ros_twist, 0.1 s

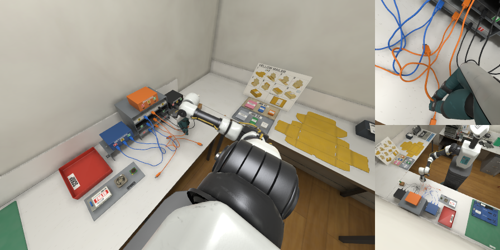R 355 -422 145, -45 12 -89, 89 -3 -45, 0, tips 14 42 126, 17 51 125, 7 45 62, -10 43 56, -22 42 51. Base. Head -50 48. Camera 42 -66 748, 43 -51 -75, -77 -64 0

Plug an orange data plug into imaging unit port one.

twist: {linear: {x: -0.012, y: 0.000, z: 0.087}, angular: {x: -0.10, y: 0.09, z: 0.00}}
gripper: {position: 0.000}
thumb: {thumb_x: 0.000, thumb_y: 0.000, thumb_z: 0.000}
index: {index_x: 0.000, index_y: 0.000, index_z: 0.000}
middle: {middle_x: 0.000, middle_y: 0.000, middle_z: 0.000}
ring: {ring_x: 0.000, ring_y: 0.000, ring_z: 0.000}
little: {little_x: 0.000, little_y: 0.000, little_z: 0.000}
cmd_vel: {linear: {x: 0.000, y: 0.000}, angular: {z: 0.00}}
head: {pan: 0.00, tilt: 0.00}
